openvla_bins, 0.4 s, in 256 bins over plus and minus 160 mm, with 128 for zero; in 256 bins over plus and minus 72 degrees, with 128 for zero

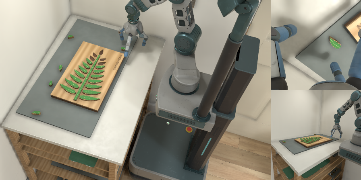R -14 -283 1954, -2 55 83, -95 -27 15, 109, tips 0 -63 158, 124 0 138, 0 64 158, -124 0 138. Base. Camera 1491, 8 -58 -81

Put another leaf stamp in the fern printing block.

118 135 122 124 164 184 117 128 140 128 128 128 128 128 117 128 128 128 128 128 128 128
